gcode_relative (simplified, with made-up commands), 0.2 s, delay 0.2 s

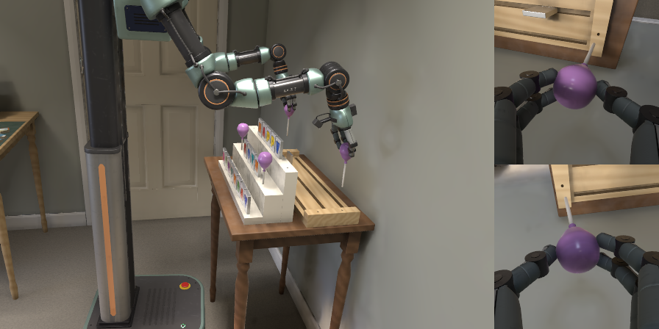R 641 -241 257, 37 16 -92, -12 99 12, 38, tips 0 -28 145, 12 28 146, -12 26 146. L 583 319 245, 27 -20 -94, -12 96 -24, 36, tips 0 27 145, 12 -27 147, -12 -26 146. Base. Camera 195 -1319 630, 12 92 -37, 99 -11 6

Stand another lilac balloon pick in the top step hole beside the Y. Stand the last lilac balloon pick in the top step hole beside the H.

T1 G91 G1 X-43.5 Y8.5 Z20.8 A0.0 B0.0 C0.0 S23.2
T2 G91 G1 X-34.3 Y-19.3 Z20.5 A0.0 B0.0 C0.0 S21.4
